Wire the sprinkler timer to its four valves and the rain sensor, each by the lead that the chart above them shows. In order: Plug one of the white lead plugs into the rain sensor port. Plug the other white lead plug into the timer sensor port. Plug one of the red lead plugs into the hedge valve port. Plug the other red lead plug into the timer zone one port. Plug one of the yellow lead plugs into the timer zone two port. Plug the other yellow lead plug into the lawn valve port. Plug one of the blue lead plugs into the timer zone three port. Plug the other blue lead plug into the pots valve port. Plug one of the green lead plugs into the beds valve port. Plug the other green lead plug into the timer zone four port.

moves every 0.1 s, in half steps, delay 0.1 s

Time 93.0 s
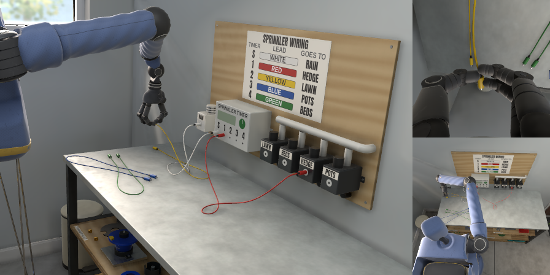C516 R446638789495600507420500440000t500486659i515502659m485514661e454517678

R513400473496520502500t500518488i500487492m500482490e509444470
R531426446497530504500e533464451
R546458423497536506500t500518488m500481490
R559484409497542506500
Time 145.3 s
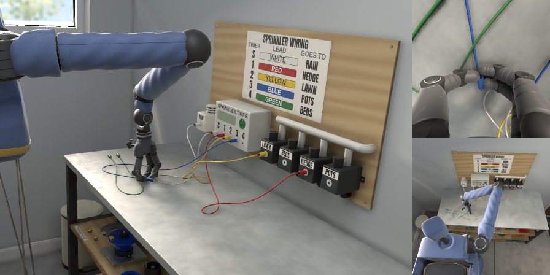C516 R450679696507600496550500586000t500486657i515503658m485514659e490535621

Rt500511494m500489495
R498496501t500512493i500492496m500488495
R498494501
R498490501
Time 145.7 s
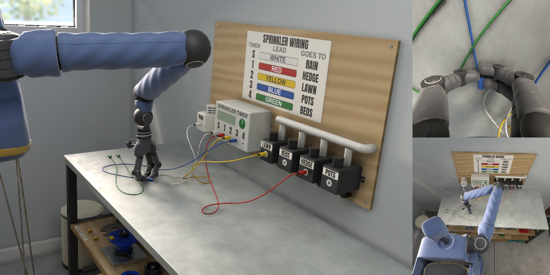C516 R450679696507600496550500586000t500486658i515503659m485514660e490535621

R496486502i500491495
R496482502
R497474499
R497466499e499476494
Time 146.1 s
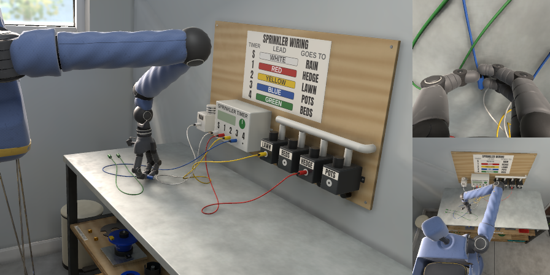C516 R450675696507600496550500586000t500486658i515502659m485514660e490532620

R497462499e496472497
R498462501
R497470499
R498476501
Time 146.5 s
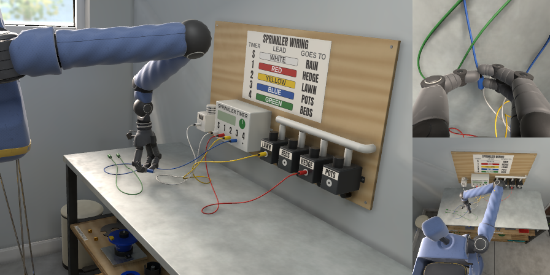C516 R450668696507600496550500587000t500486658i515502659m485514660e490527619

hold
R496494502
hold
hold
R496470502
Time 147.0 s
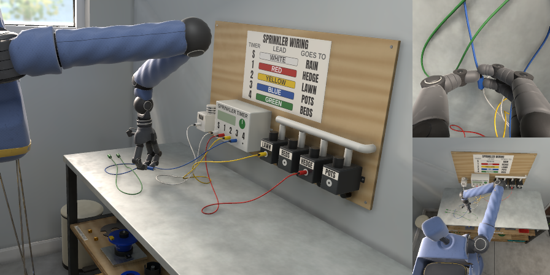C516 R450666696507600496550500586000t500486658i515502659m485514660e490526619

R498442501
R497416499t500514492m500487494e494442483
R496402497t500513493
R496394500t500514492
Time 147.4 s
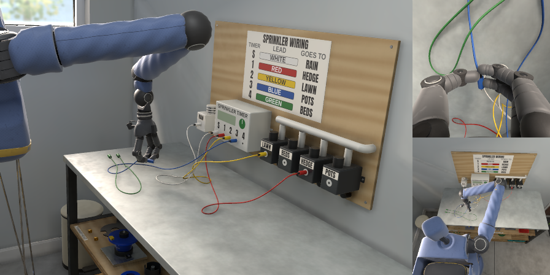C516 R451653696508600496550499587000t500486658i515502659m485514660e489514615

R497394499t500516490i500489493m500485492e487432475
R506394495498498501500t500517489i500487492m500483491
R515400486498496501500t500518488
R537422463500492500500
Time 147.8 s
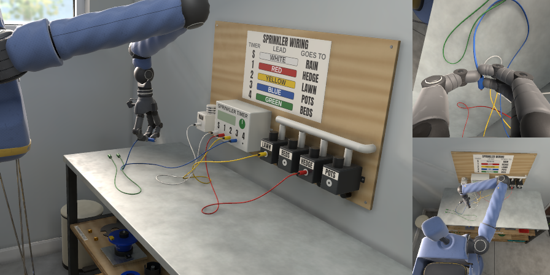C516 R451631695507600497549499587000t500486659i515502659m485514661e486500607

R557448444502488499500m500482491e502464407
R570474430502488499500e493454404
R573492428502486499500t500517489m500483491e495468403
R573500428502486499500t500514491i500491494m500486493e502498400
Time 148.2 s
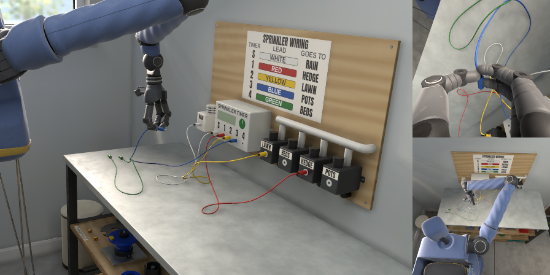C516 R465622682508600499542498591000t500486659i515502659m485513661e486491586

R573502428501486497500t500515490i500490493m500485492e506514398
R576500429503484496500t500517489i500488492m500484491e508534390
R575500428504484498500t500515490i500490493m500485492
R574502426502484499500t500517489i500488492m500484491
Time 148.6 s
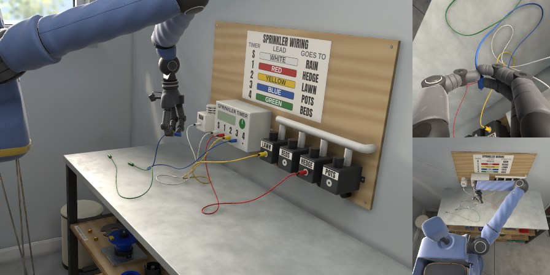C516 R481622667509600502531495595000t500486659i515502659m485513661e487497563

R573502428502484499500t500519487i500487491m500482490e492526401
R572500431504484498500e487524405
R573500428504484498500e485526404
R575500428504482498500e482526413
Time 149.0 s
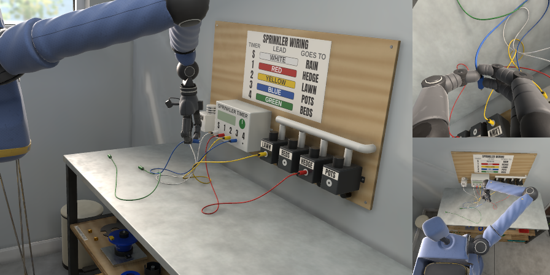C516 R498623651508599506519492598000t500486659i515502659m485513661e484502542

R577502427504482498500e480528418
R573500428504484498500e480526427
R573502428502484499500e482532430
R575500428502482499500e484542434
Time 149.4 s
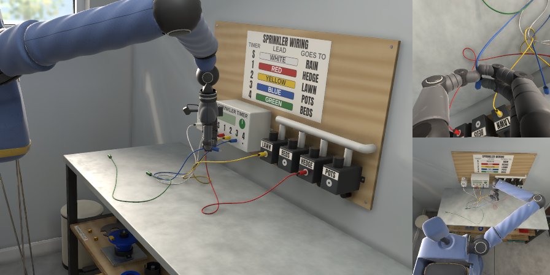C516 R515624635507599510506489599000t500487659i515502659m485510660e480507525

R573500428504482498500t500518488e482538439
R573500428504484498500e482524451
R573500428502484499500e487536457
R573500428502482499500e491540464
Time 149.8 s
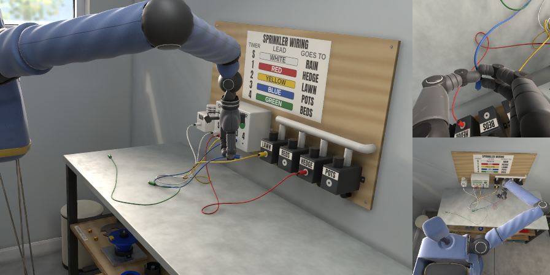C516 R532625619505599514492486599000t500487659i515502659m485510660e476514514

R574502430503484501500
R574502430503484501500
R573500428502484499500
R573500428502486499500e501510497
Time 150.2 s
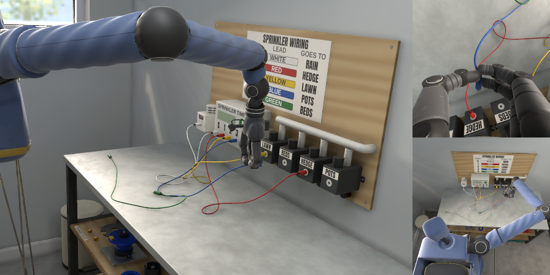C516 R549627603502598517480483597000t500487658i515502660m485511660e475519509

R573500428502486499500e507504510
R574500430502486499500e512502519
R573500433502486499500e516504526
R564500440502490499500e518516527
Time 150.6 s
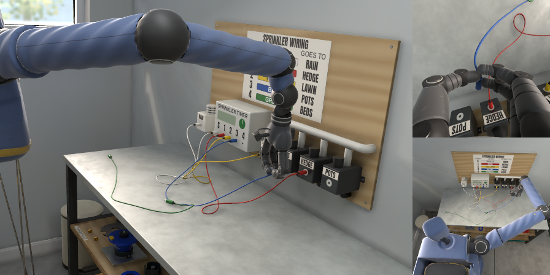C516 R565627588499598520469481593000t500487658i515503660m485511660e476519512

R554502452502492499500e520518530
R552504466501492497500e526516543
R551506481499494498500e531512556
R549512499499496498500e536512569
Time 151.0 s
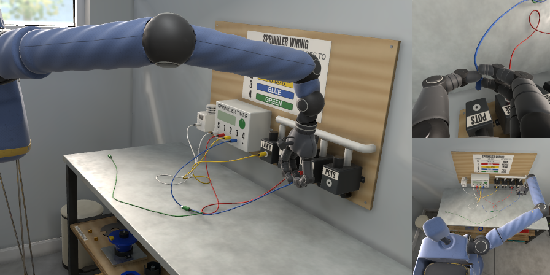C516 R578629578498598522463479590000t500487658i515503660m485511660e480522519

R547514516t500516490i500487492m500486492e537514576
R538512521t500518488i500486491m500485491e534518570
R528508519499500498500t500517489i500487491e527514560
R520504517t500515490i500488492m500487492
